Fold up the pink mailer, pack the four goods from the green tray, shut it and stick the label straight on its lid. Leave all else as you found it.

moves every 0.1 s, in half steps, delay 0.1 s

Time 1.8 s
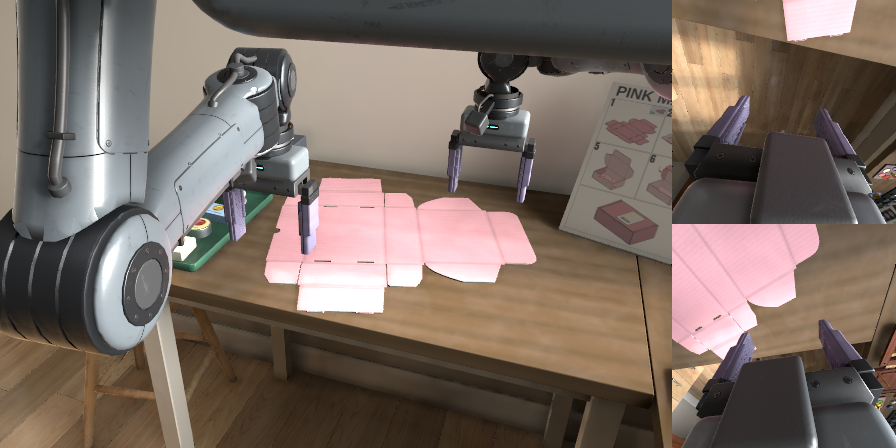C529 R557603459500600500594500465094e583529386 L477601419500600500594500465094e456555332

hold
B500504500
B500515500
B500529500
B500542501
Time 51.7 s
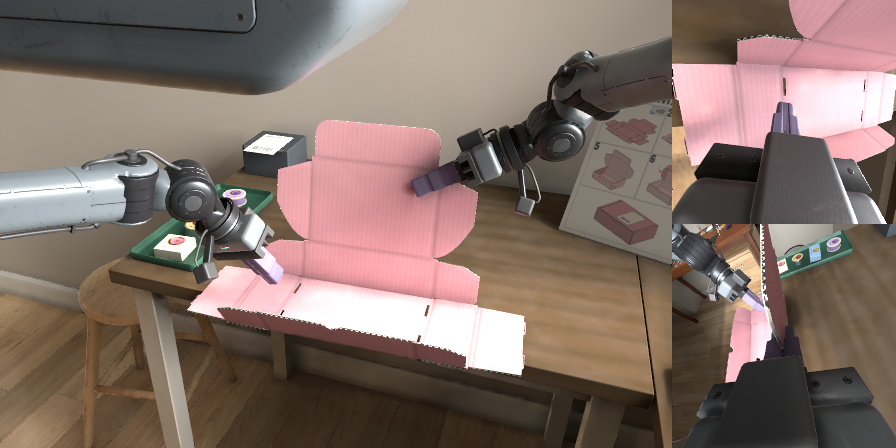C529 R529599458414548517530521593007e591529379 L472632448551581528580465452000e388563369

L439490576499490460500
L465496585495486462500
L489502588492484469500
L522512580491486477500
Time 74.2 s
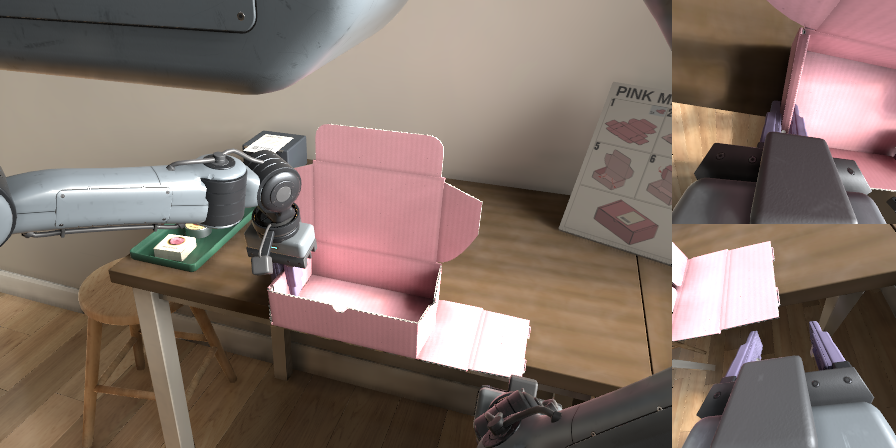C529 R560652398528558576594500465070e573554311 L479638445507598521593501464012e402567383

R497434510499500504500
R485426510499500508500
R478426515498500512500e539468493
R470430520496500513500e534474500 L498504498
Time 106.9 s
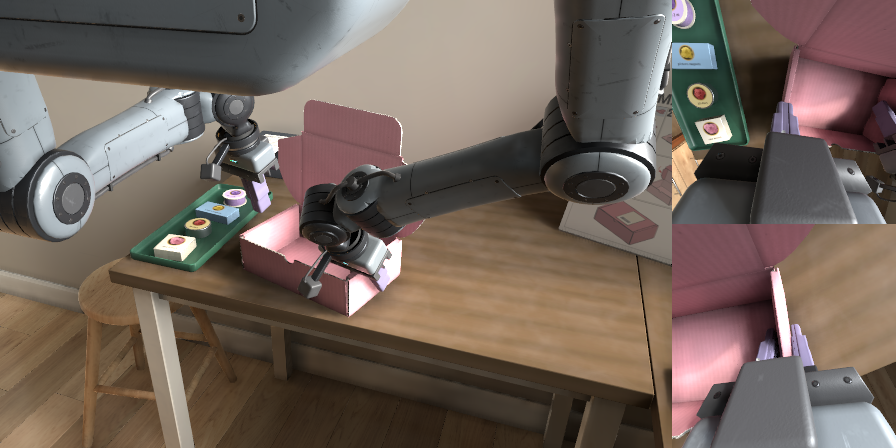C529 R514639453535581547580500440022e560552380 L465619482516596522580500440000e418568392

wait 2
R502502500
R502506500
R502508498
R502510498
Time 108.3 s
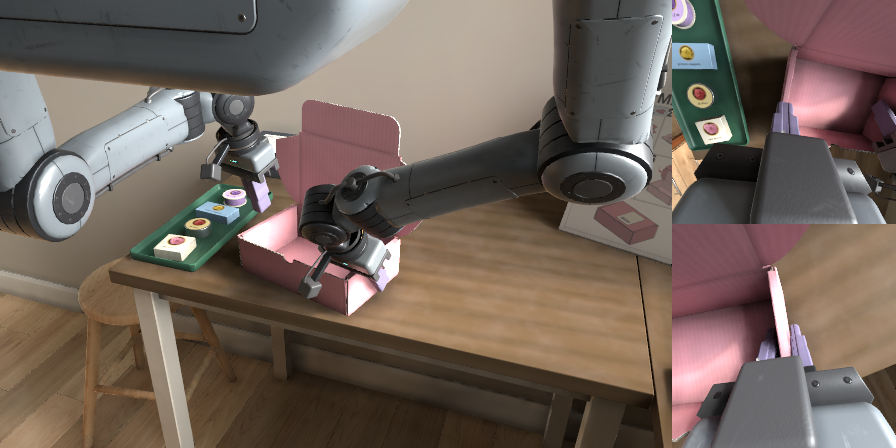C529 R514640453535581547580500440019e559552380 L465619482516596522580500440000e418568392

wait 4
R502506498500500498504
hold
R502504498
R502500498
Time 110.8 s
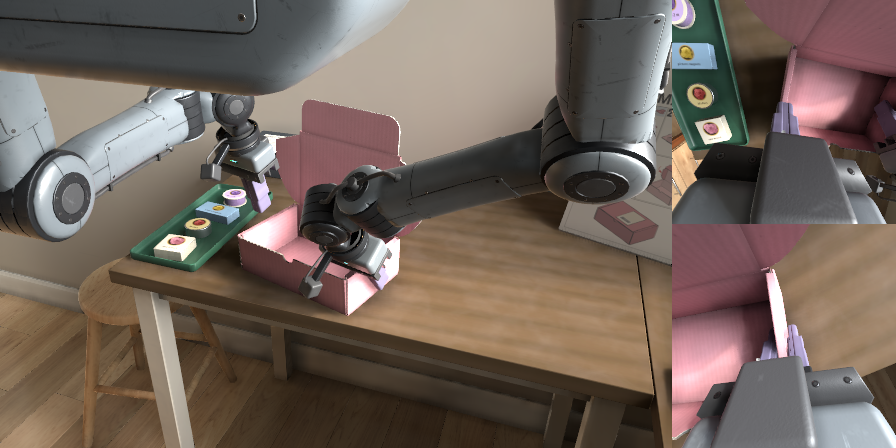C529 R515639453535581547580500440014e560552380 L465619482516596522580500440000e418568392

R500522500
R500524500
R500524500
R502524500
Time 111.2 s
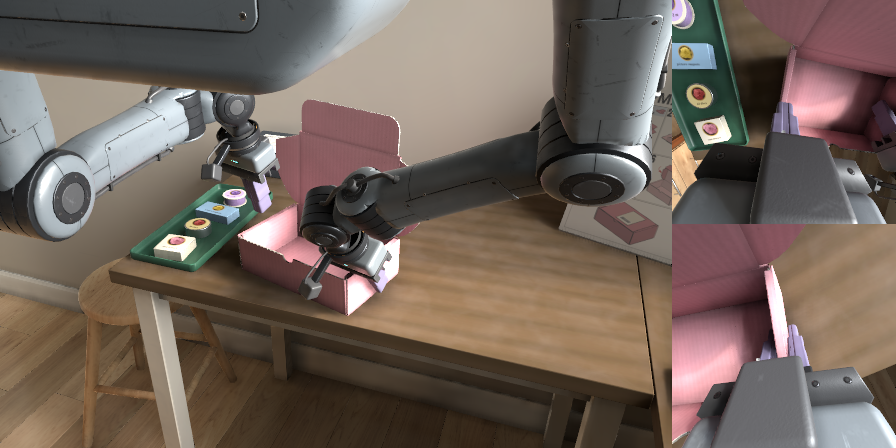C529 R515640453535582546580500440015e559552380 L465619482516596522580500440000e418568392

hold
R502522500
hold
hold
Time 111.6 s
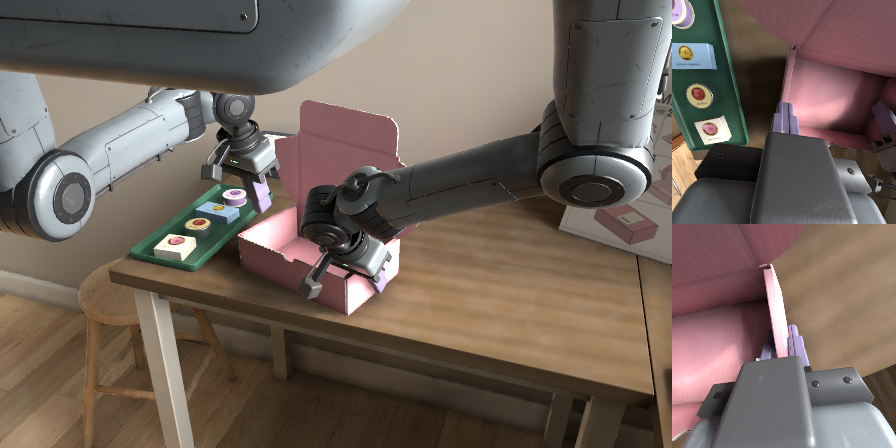C529 R514641453534582546580501440015e559553380 L465619482516596522580500440000e418568392

R502522500503500496513
hold
hold
hold
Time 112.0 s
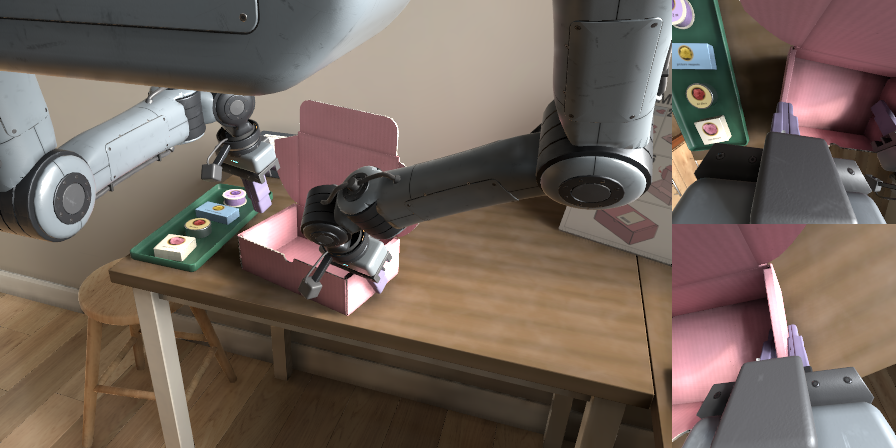C529 R514641453534582545580500440014e559553379 L465619482516596522580500440000e418568392

hold
hold
R502512500501500496500
R502498498500500498500
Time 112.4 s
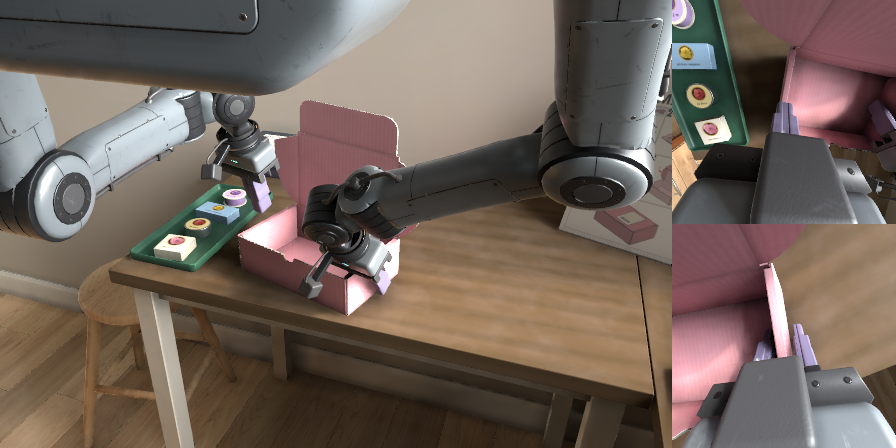C529 R514641453532583545580501440028e559553379 L465619482516596522580500440000e418568392

R497472494494500501500
R491444491487500508500
R489430489480502515500
R488430487476500517500
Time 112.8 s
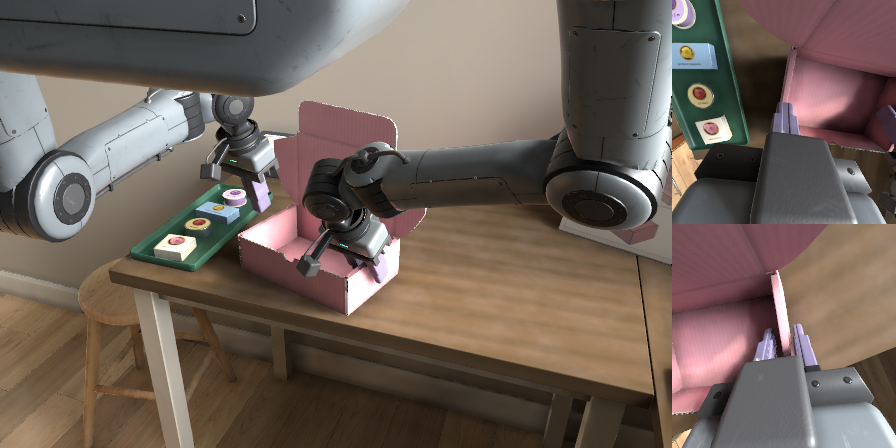C529 R513634452529587540580500440028e561555374 L465619482516596522580500440000e418568392

R488438487478500515500
R494452489481500512500
R497470490487500510500
R499488494
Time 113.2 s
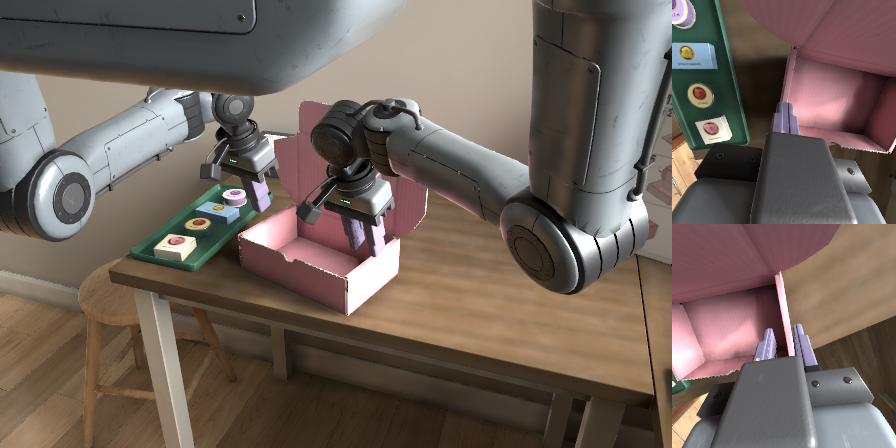C529 R511620449517596524580501440028e550564362 L465619482516596522580500440000e418568392

hold
hold
hold
B499506496
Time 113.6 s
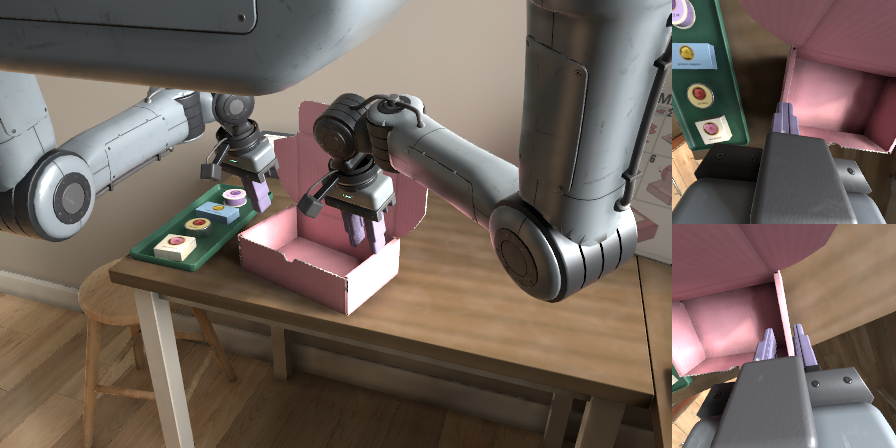C529 R510619448516596522580501440028e547565360 L465619482516596522580500440000e418568392

B498518488
B496532478
R494500503 L492500503500500500500 B495544470
L496500501 B495553465
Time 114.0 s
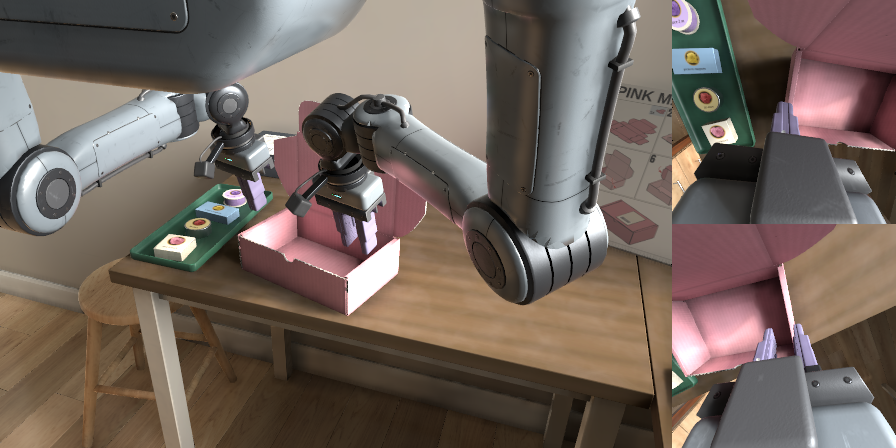C529 R506619448517596522577501436028e540565359 L462619484517596521577500436000e412568395

B495558461
B495560460
B494557461
B495552465
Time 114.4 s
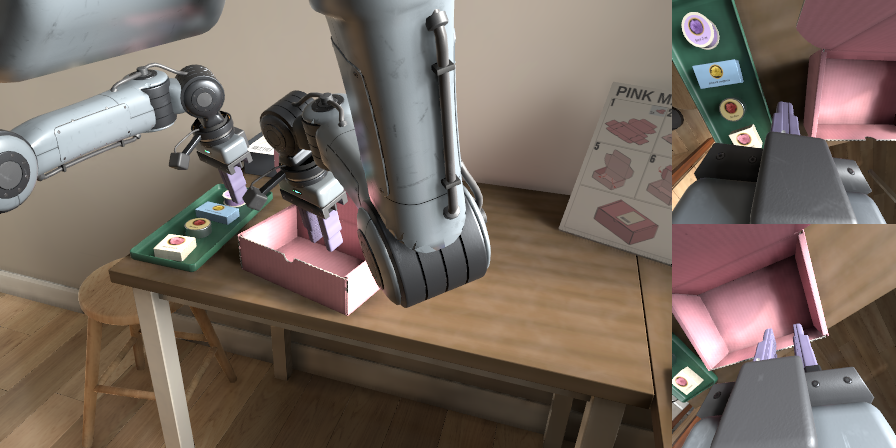C529 R492619451519596520569501428028e517565358 L453619492520596519569500428000e394568409

B496544470
B497533478
B498519487
hold
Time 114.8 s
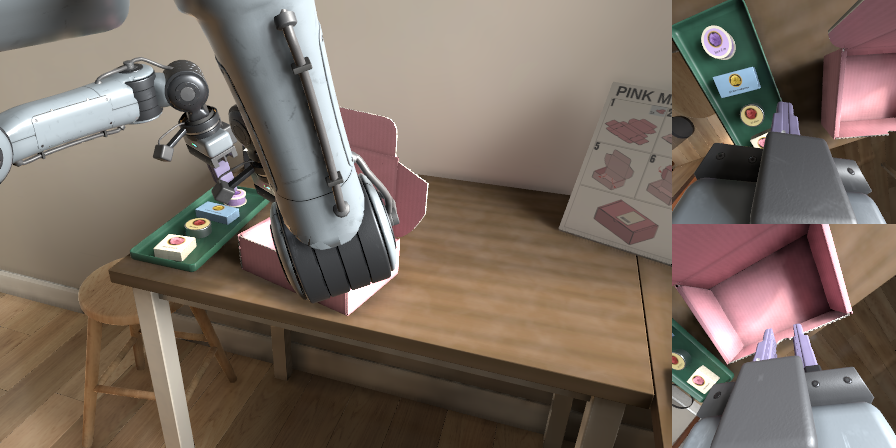C529 R483619454521596518563501422028e498565360 L448619498521596517563500422000e381568421

hold
hold
hold
hold
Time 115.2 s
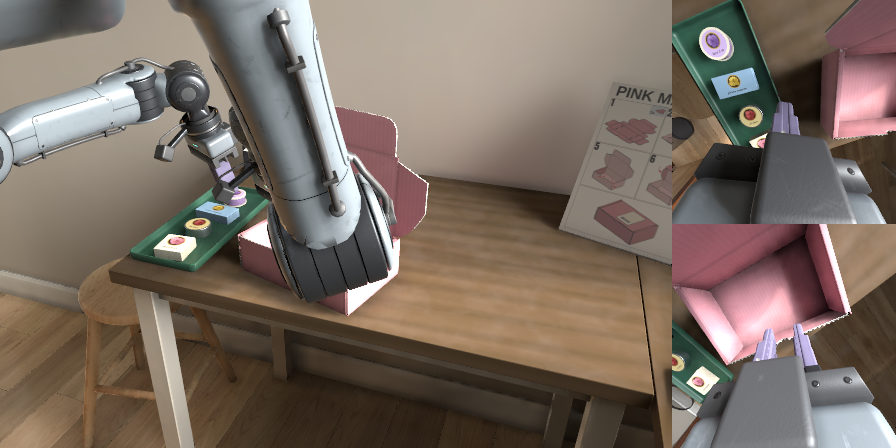C529 R484619454521596518563500422028e497565360 L448619498521596517563500422000e380568422

hold
R523498493501486496500 L524500481
R549494486501470490500 L541500471500498500540
R583492473502454484500 L525506509500492500540
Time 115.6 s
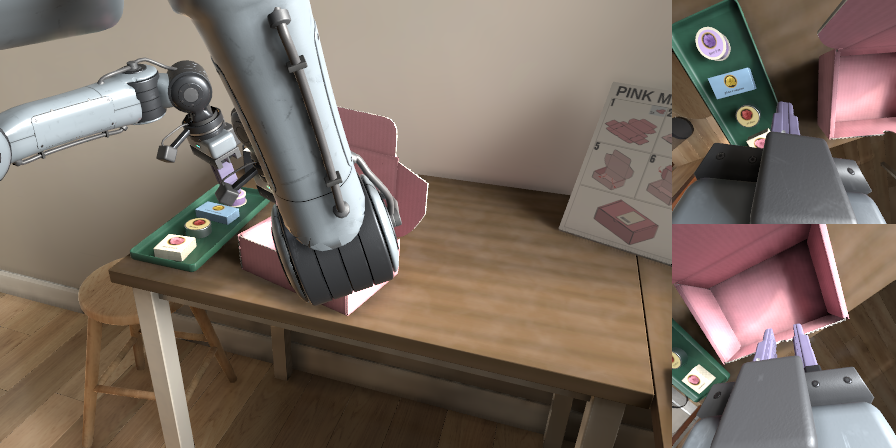C529 R487619453522595520568499427028e499564359 L451619496521596517563500422000e380568422

R601490469503440479500 L494510563502486498540
R611488468503434477500 L473512600504482498540
R611486469503434477500e633428451 L464514612502480498540
R600486477499432478500 L460514614502480498540
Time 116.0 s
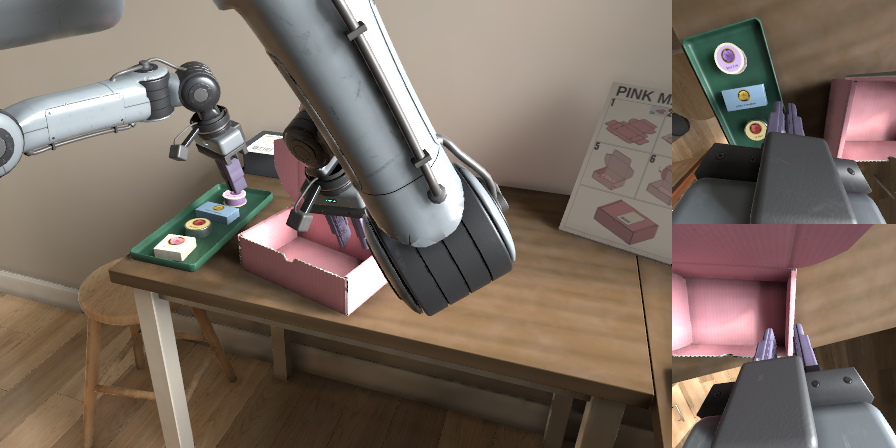C529 R509617446525591533592487464028e518558348 L449622510520596521571500430013e381567430

R588482491495432478527 L465512603504482498540
R566478508489434481500 L472510576504486498540
R551474522486434482500 L482506547502492500500
R546472530482434482500 L491502523
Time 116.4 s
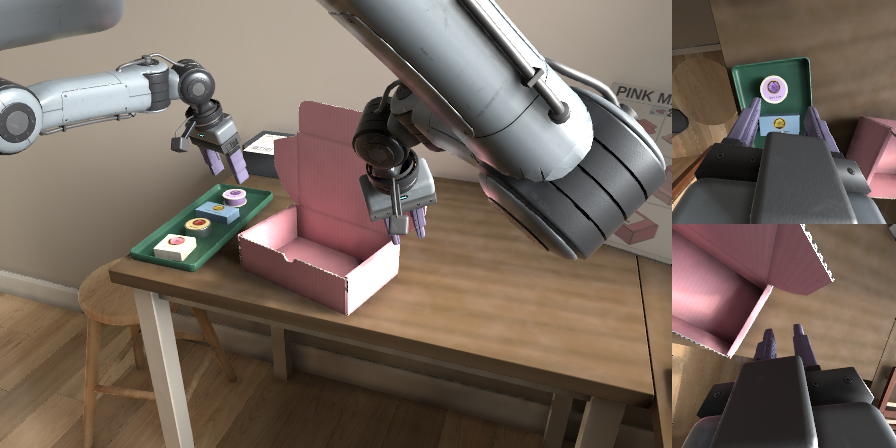C529 R527612445520589540595472515028e539543343 L443624530519595524579500439071e382563443

R544472531482434482500
R540472531482436482500
R538476527482442482500e521460550
R527480523488458487500
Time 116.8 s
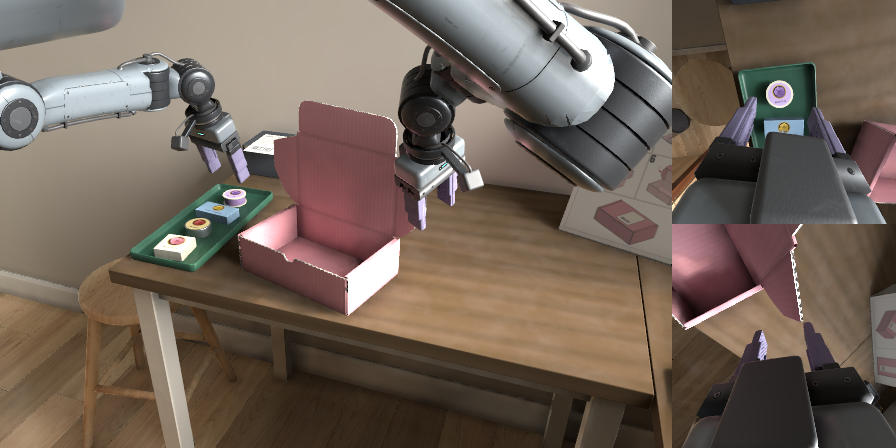C529 R536606452514592536570466562055e544535353 L442625531518595525579500439075e382562445

R518488512493474493500
R506496503496488497500 L500502498
hold
hold
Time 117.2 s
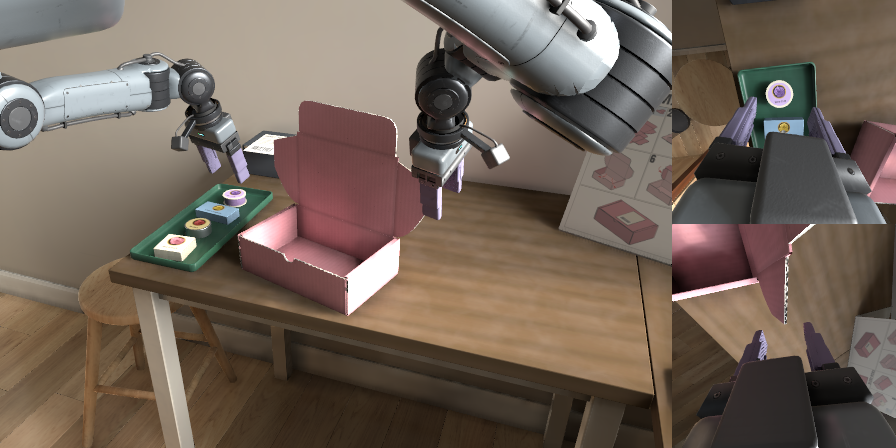C529 R539604454512593533557466575055e547530358 L442625531518595525579500439075e382562445

hold
L501512504
L501524510
L502540516
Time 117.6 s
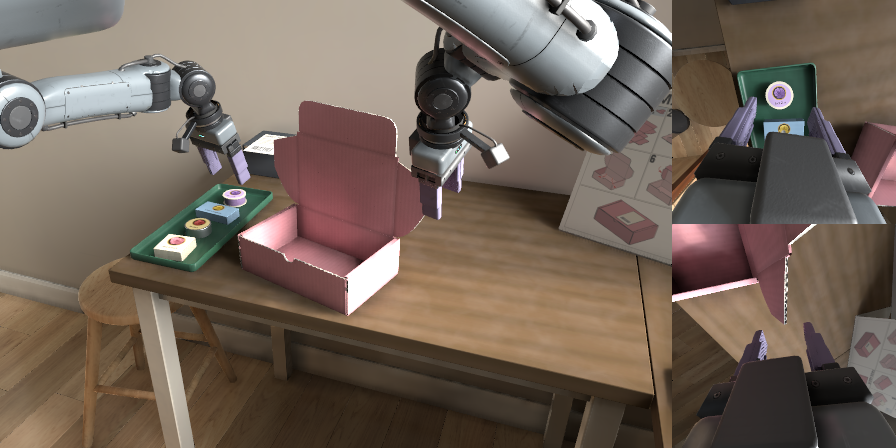C529 R539604454512593533557466575055e547530358 L442626532519595525579500439075e382562446

L502552518
L502552514
L501546506
L500534500
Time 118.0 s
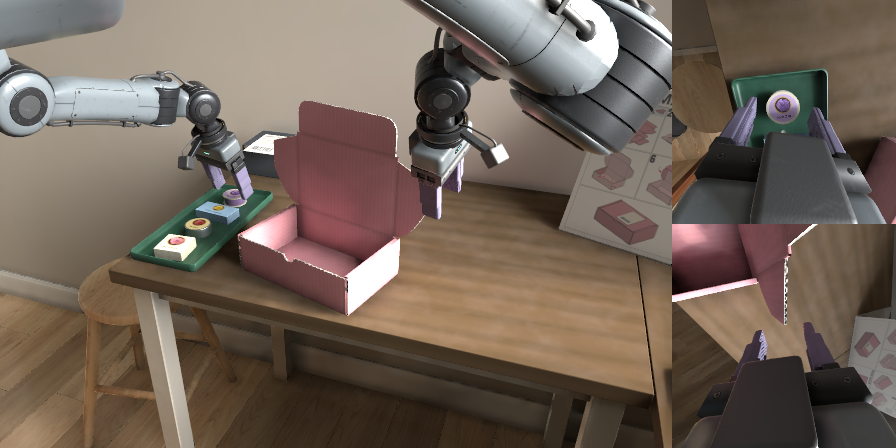C529 R539604455512593533557466575055e546530358 L443637535518595525579500439075e384559451

L500520500
L500508500
L500502500
hold
L500500500500500500460
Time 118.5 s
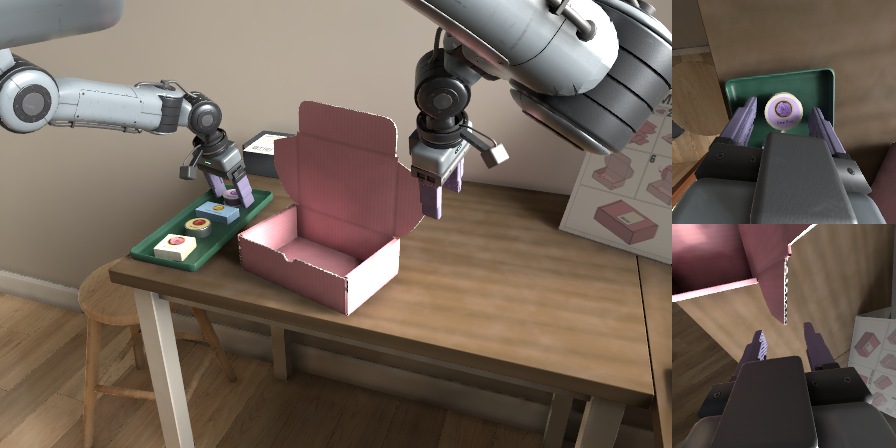C529 R539604455512593533557466575055e546530358 L443641535519595525579500439075e385558452

L500500500500500500460
L500500500500500500460
hold
L500500500500500500460
L500500500500500500460
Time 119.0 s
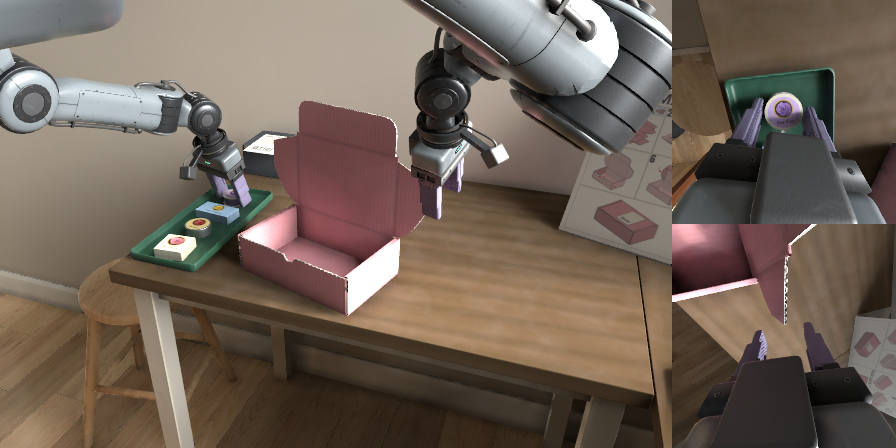C529 R539604455512593533557466575055e546530358 L443641535519595525579500439050e385558452

L500500500500500500490
L500500500500500500490
L500500500500500500490
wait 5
L502478498
L507456493
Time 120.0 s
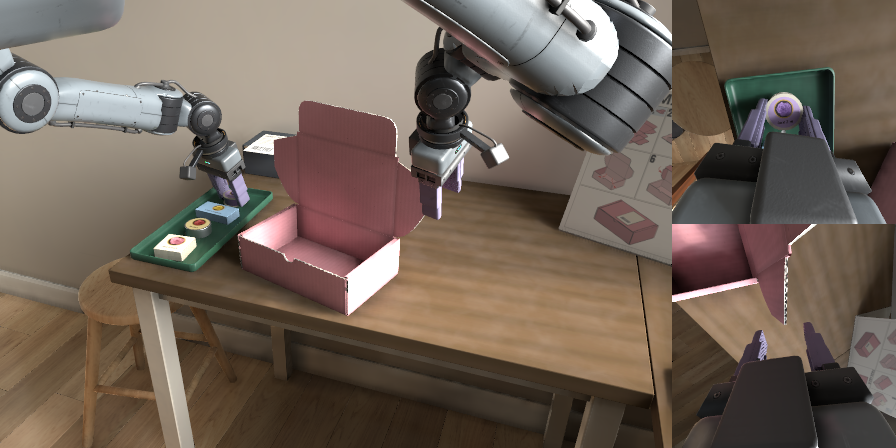C529 R539604455512593533557466575055e546530358 L443640535518595525579500439047e385558452

L516444472
L523442443
L529450414
L531462397
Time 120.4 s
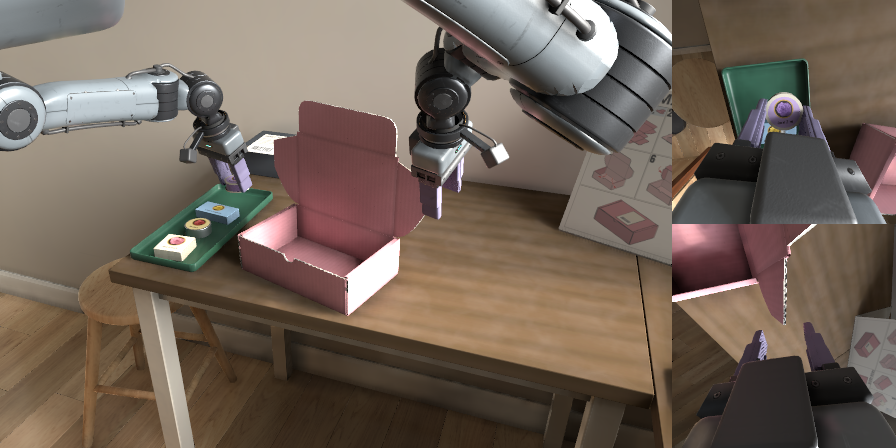C529 R539604455512593533557466575055e546530358 L447628526519595525579501439047e383562445

L534466389
L536468388
L549474397
L563482407
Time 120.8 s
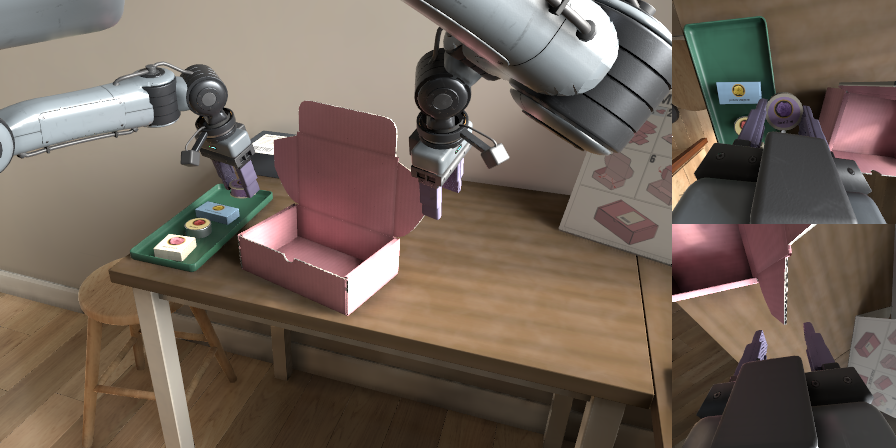C529 R539604454512594533557466575055e546530358 L454620502519595525579501439047e378567430

L581488421
L596496429
L604500434
L605502436
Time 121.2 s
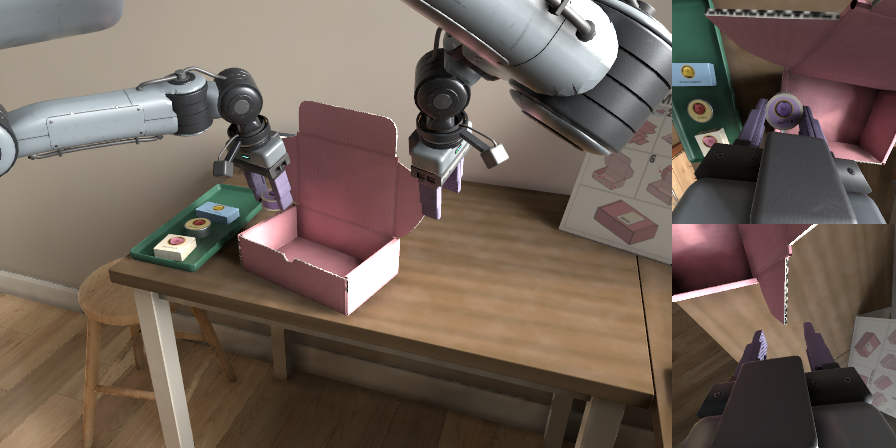C529 R539604454512593533557466575055e546530358 L470619487518595525579501439047e380567430

L603500436
L601502437
L590512446
L574528460
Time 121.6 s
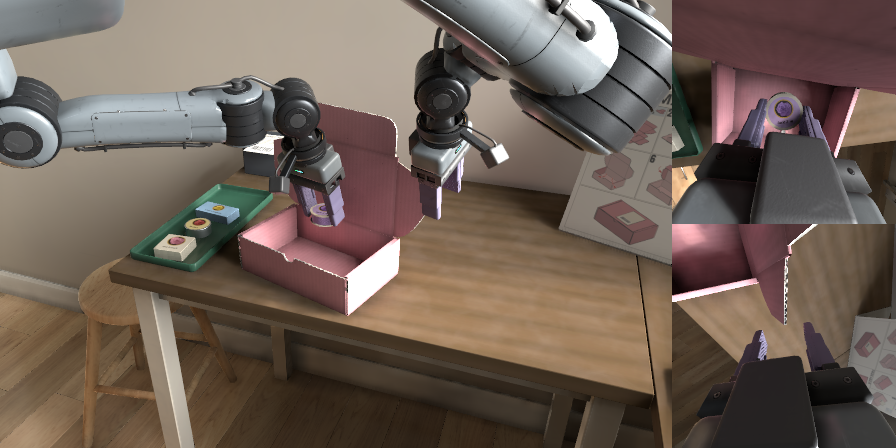C529 R539604455512593533557466575055e546530358 L495619471518595525579501439047e396563435

L546554482
L522574499
L507576507e525490505
L503566508e521490505
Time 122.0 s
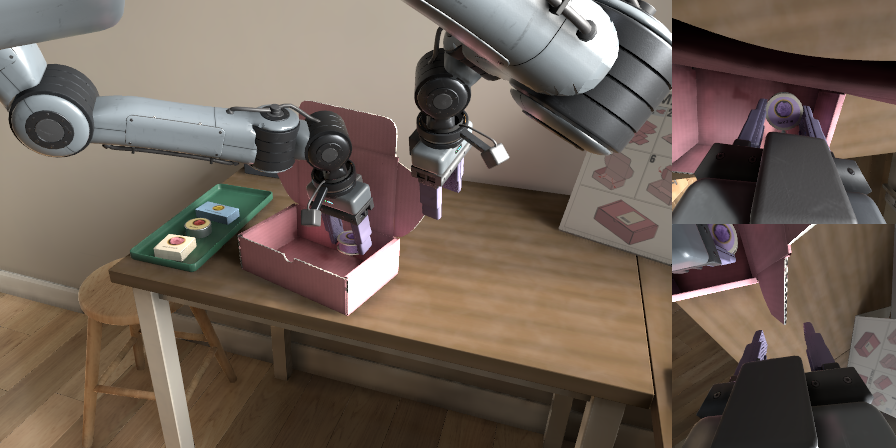C529 R539604454512593533557466575055e546530358 L504632468518595525579501439047e408559434

L501546504e516492500
L500528500498500498513
hold
L500502500500500500500
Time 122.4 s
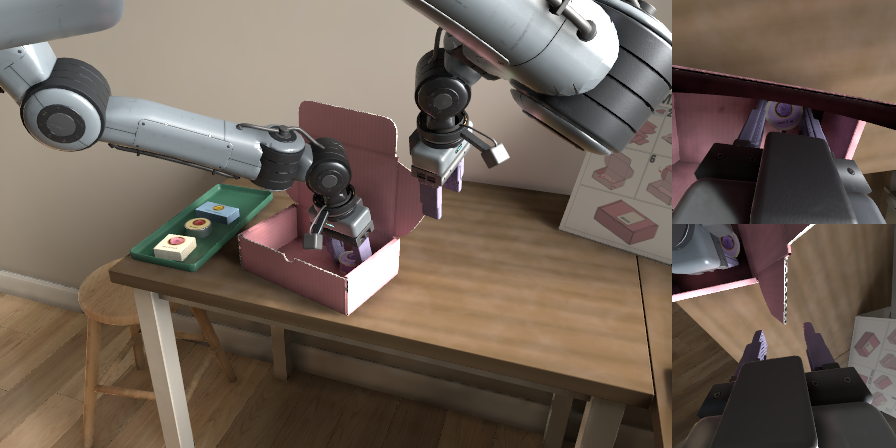C529 R539604454512593533557466575055e547530358 L505641469519595524579500439047e412558435

L500502500
hold
hold
L500496500
L498476496
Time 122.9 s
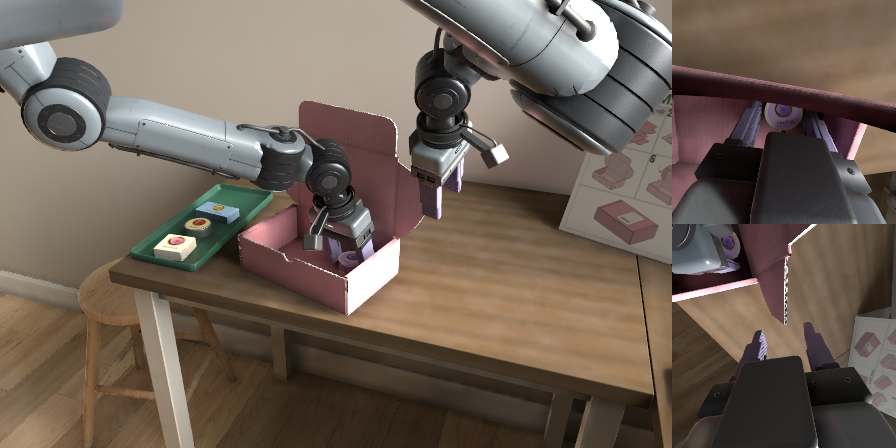C529 R539604455512593533557466575055e547530358 L505641469519595524579500439060e412558435

L495452495
L491426493
L485410496500500500514
L459426513
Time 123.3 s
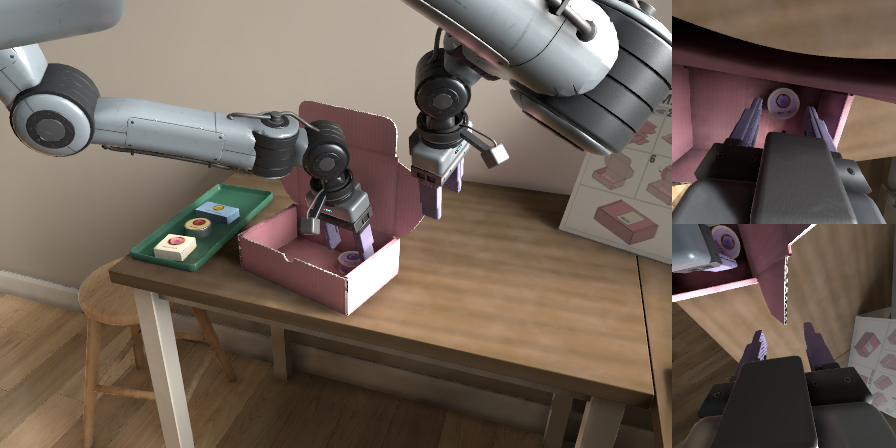C529 R539604455512593533557466575055e547530358 L504631468519595524579500439060e407560435

L432456535
L408482552
L397496562
L391500564
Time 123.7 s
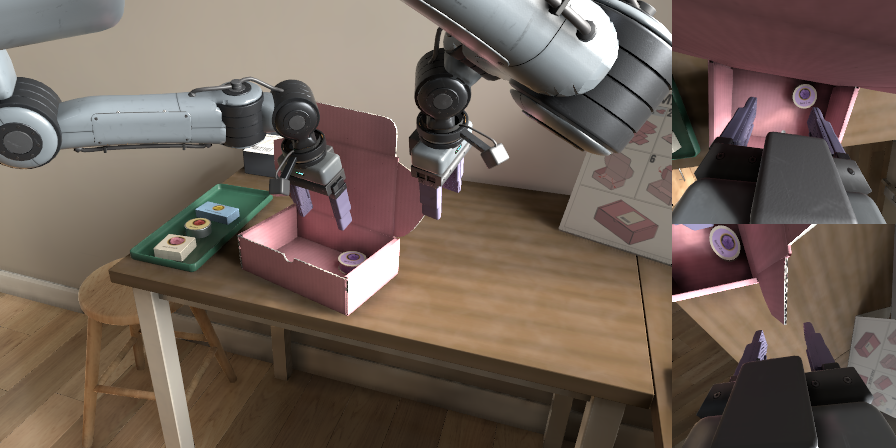C529 R539604455512593533557466575055e547530358 L490620474519595524579500439074e393564434

L391500564
L391502561
L390506553
L386512541
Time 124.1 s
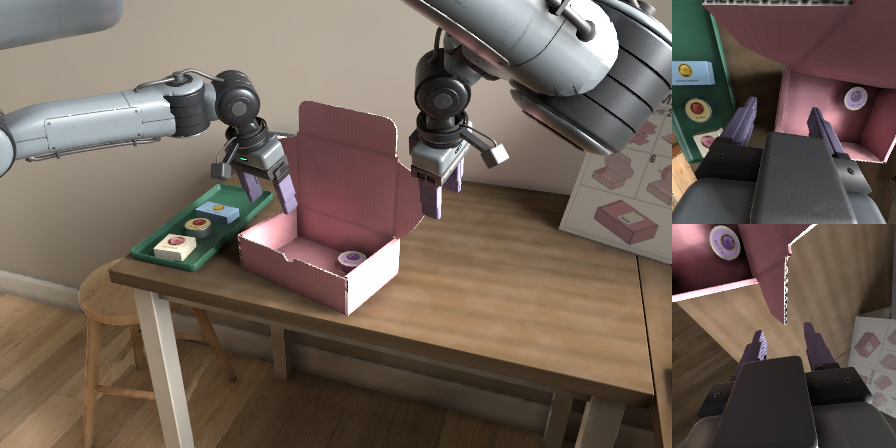C529 R539604455512593533557466575055e547530358 L466619488519595524579500439074e379567428

L383516533e450504460
L385518527
L394516524
L423514514
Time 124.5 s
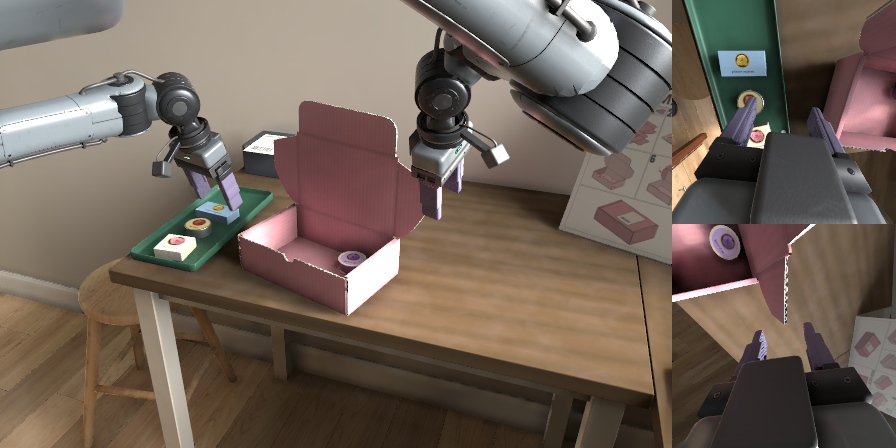C529 R539604454512593533557466575055e547530358 L444622495519595524579500439074e368568419

L453508508
L478504505
hold
hold
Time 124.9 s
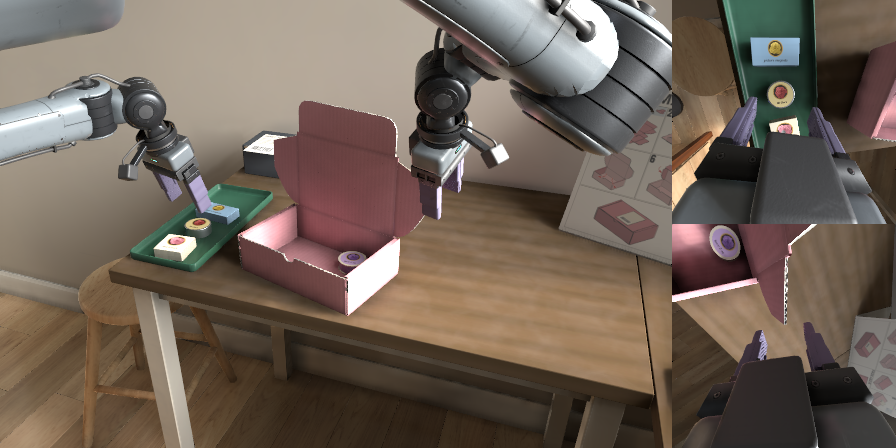C529 R539604455512593533557466575055e547530358 L429625498519595524579500439074e366568414

hold
L501510504
L503524508
L504540514
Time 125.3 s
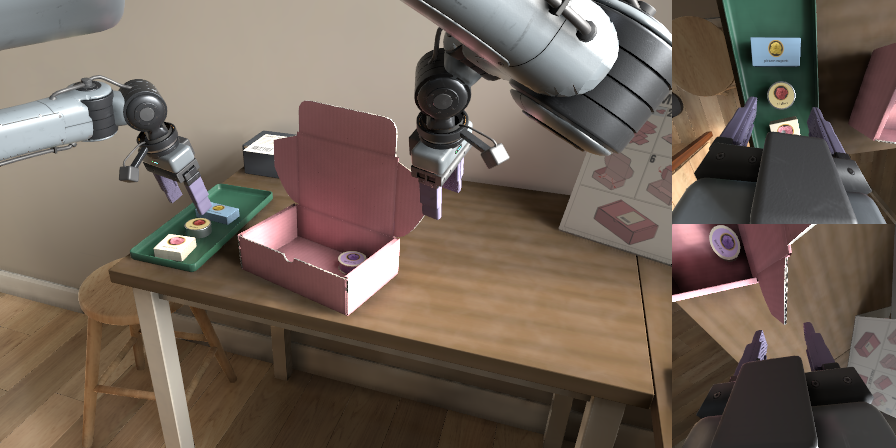C529 R539604454512593533557466575055e547530358 L429625498519595524579500439074e366568415

L504552516
L501552510
L501546504
L500534502
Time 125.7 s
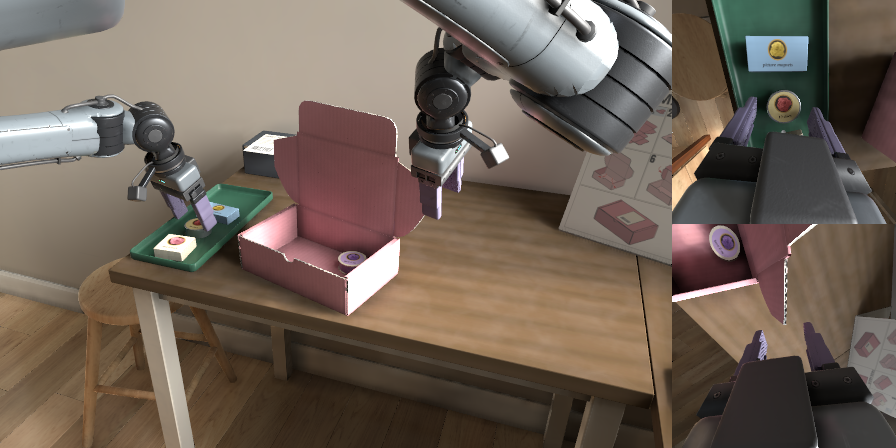C529 R539604455512593533557466575055e547530358 L429637501519595524579500439074e364568420

L502520500
L500510500
hold
hold
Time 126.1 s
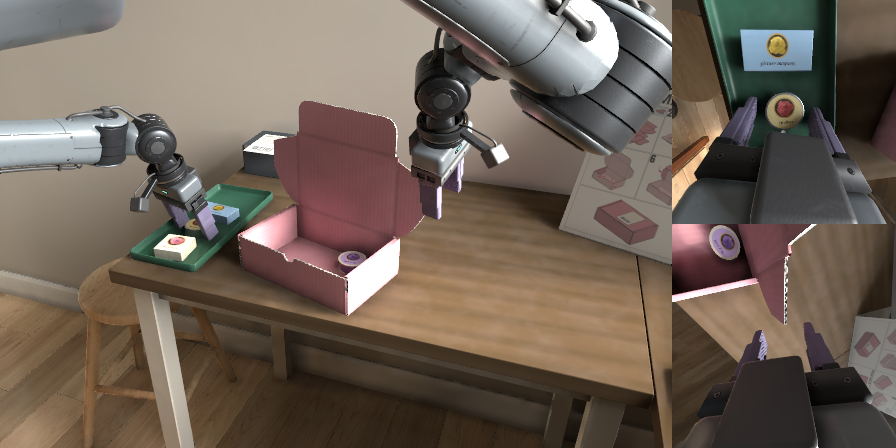C529 R539604454512593533557466575055e547530358 L430641502519595524579500439074e363567422

L500498500500500500460
L500500498500500500460
L500500498500500500460
L500500500500500500460
L500500502500500500460
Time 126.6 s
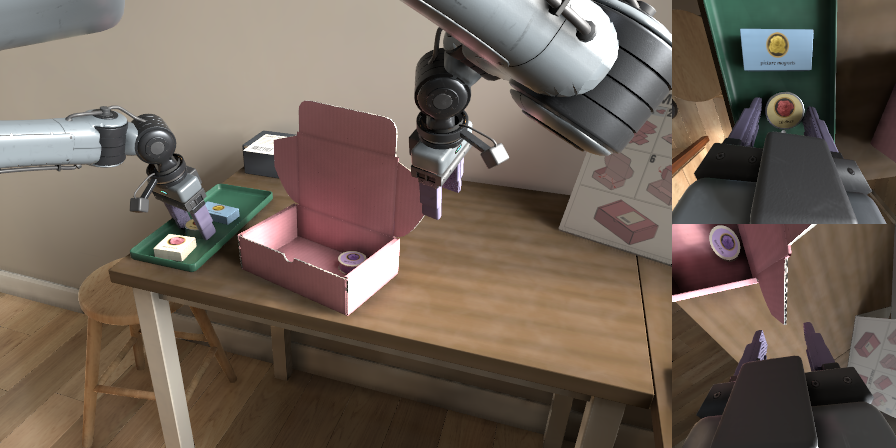C529 R539604454512593533557466575055e547530358 L430641501519595524579500439054e363567422

L500500500500500500490
L500500500500500500490
L500500500500500500490
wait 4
L504476498
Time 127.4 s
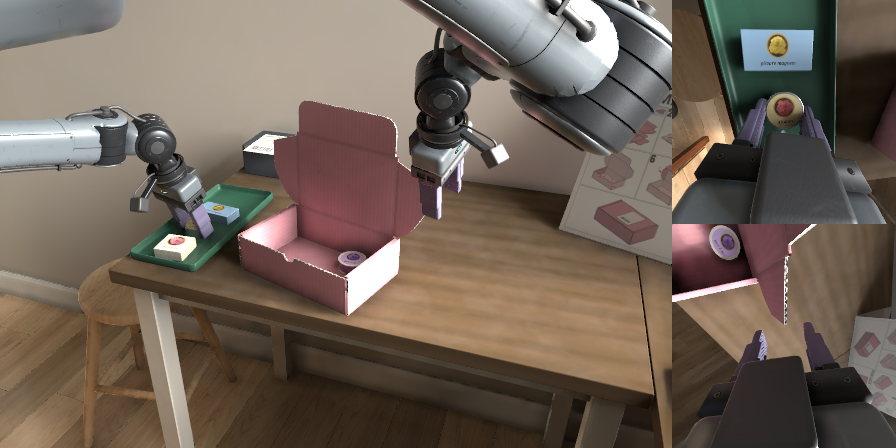C529 R539604455512593533557466575055e547530358 L430641502519595524579500439049e363567422

L512450496
L537436491
L565432488
L590436482
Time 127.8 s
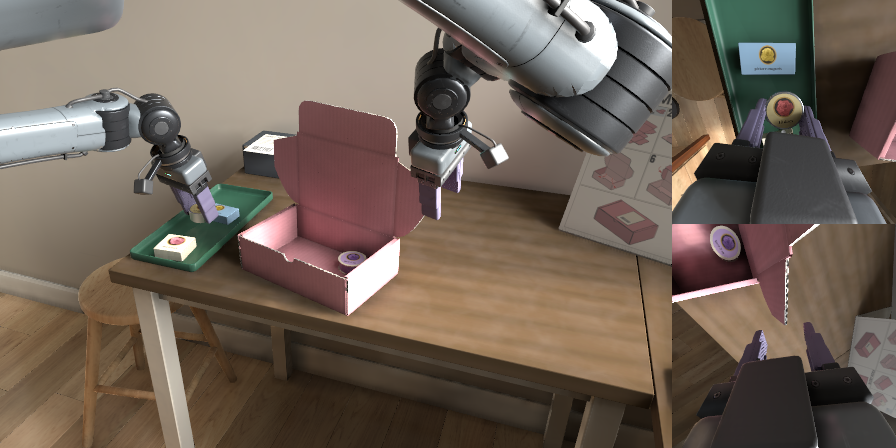C529 R539604454512593533557466575055e547530358 L435630500519595524579500439049e365568420

L606446476
L611460468
L610474460
L610488449
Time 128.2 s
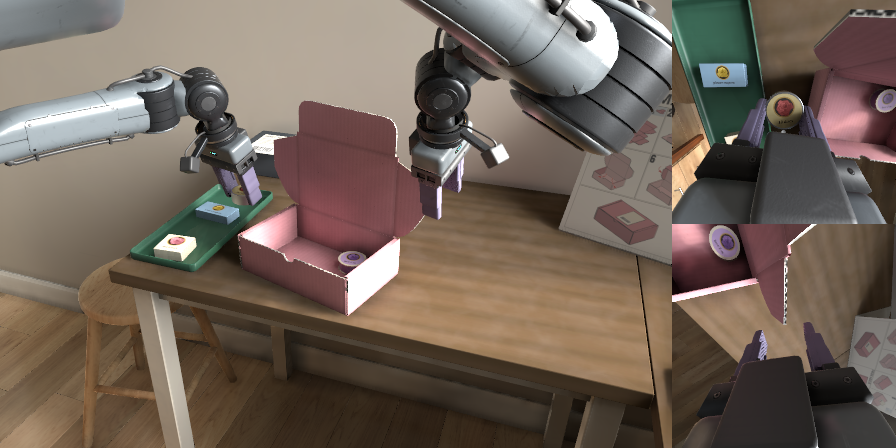C529 R539604455512593533557466575055e547530358 L458619494519595525579500439049e375568425

L610498443
L600510447
L583524459
L556550479
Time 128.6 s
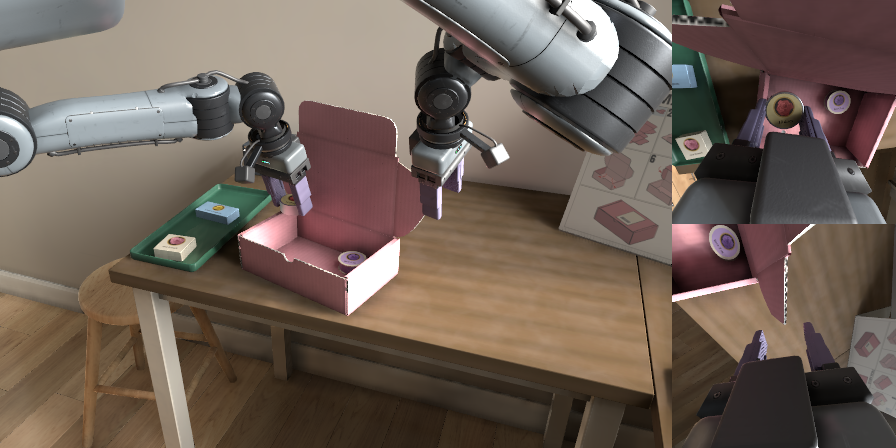C529 R539604454512593533557466575055e547530358 L481620483518595525579500439049e386566433

L528574498
L511578507
L505568507
L501548504
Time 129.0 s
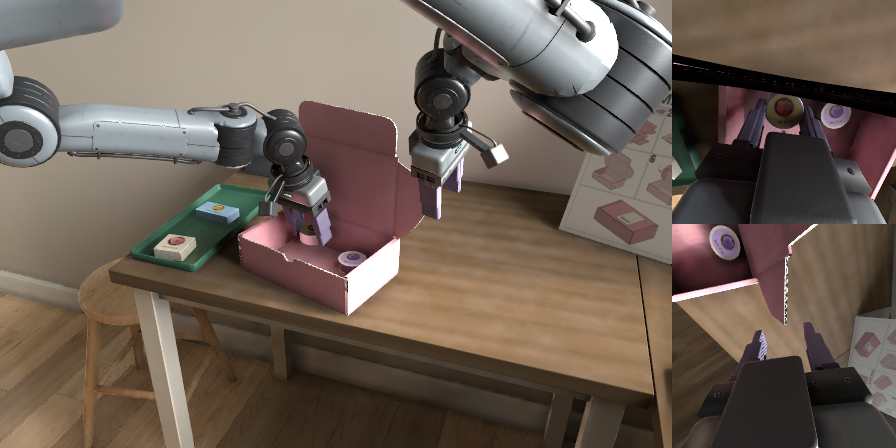C529 R539604455512593533557466575055e546530358 L487636482518595524579500439049e394563436

L498530500500500500512
L500514500
hold
hold
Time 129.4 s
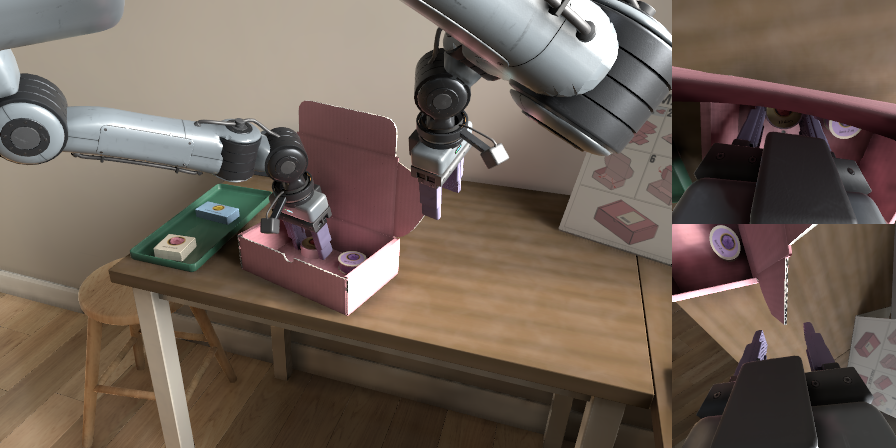C529 R539604454512593533557466575055e547530358 L487641482518595524579500439051e397563436

hold
hold
L498496500
L498478498
L495454495
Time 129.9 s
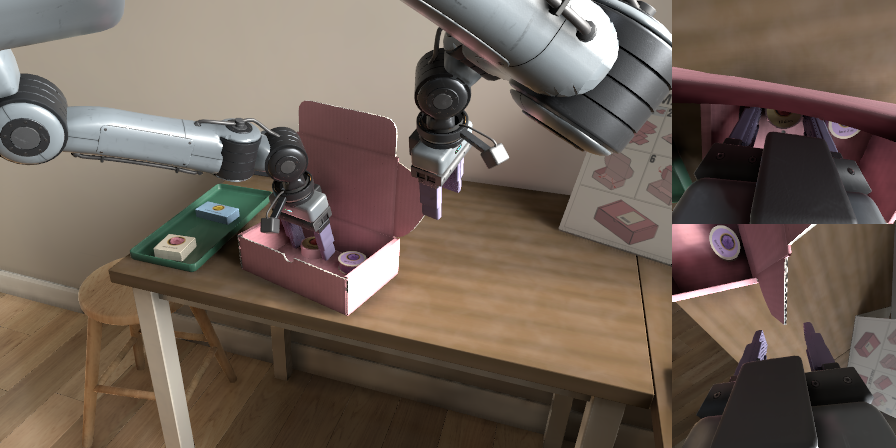C529 R539604455512593533557466575055e547530358 L487641482519595524579500439061e396563436

L493426493
L485410494500500500519
L459424509
L429454527
